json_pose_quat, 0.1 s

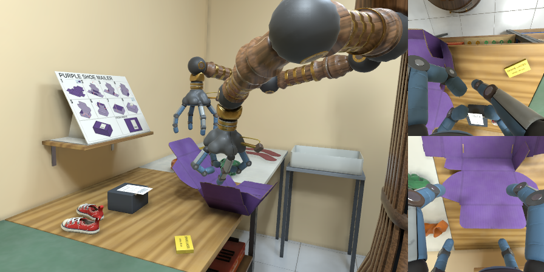R 759 -75 285, -2 0 -100, 75 66 -1, 166, tips 0 -93 179, 93 0 179, 0 93 179, -93 0 179. L 513 281 177, 14 -15 -98, -65 73 -21, 14, tips 0 0 179, 34 0 132, 0 -34 132, -34 0 132. Base. Camera 206 1184 471, 37 -91 -16, -92 -38 3
{"right": {"position": [0.759, -0.075, 0.285], "rotation": [0.009, -0.411, -0.911, 0.002], "gripper": 0.166, "thumb": [0.000, -0.093, 0.179], "index": [0.093, 0.000, 0.179], "middle": [0.000, 0.093, 0.179], "ring": [-0.093, 0.000, 0.179]}, "left": {"position": [0.513, 0.281, 0.177], "rotation": [0.037, -0.355, 0.929, -0.097], "gripper": 0.014, "thumb": [0.000, 0.000, 0.179], "index": [0.034, 0.000, 0.132], "middle": [0.000, -0.034, 0.132], "ring": [-0.034, 0.000, 0.132]}, "base": [0.000, 0.000, 0.000]}

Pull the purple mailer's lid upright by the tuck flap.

{"right": {"position": [0.784, -0.076, 0.284], "rotation": [0.053, -0.419, -0.906, -0.019], "gripper": 0.155, "thumb": [0.000, -0.085, 0.179], "index": [0.087, 0.000, 0.179], "middle": [0.000, 0.087, 0.179], "ring": [-0.087, 0.000, 0.179]}, "left": {"middle": [0.000, -0.035, 0.132]}}
